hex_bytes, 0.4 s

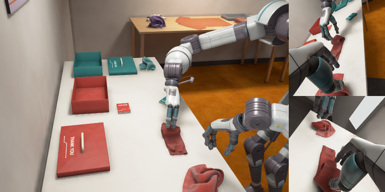R 148 714 1086, -3 99 -13, -15 -13 -98, 54, tips 21 21 153, 30 95 155, 6 96 155. L 312 672 838, -1 100 0, 68 1 -74, 41, tips 22 -27 153, 29 -89 155, 6 -89 154. Base. Camera 789, 1 47 88, 100 -2 0

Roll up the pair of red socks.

7A36C07EC72A7BBA3D8A4800800800800800800800800800800800800800800800A82800800800800800800800800800800800800
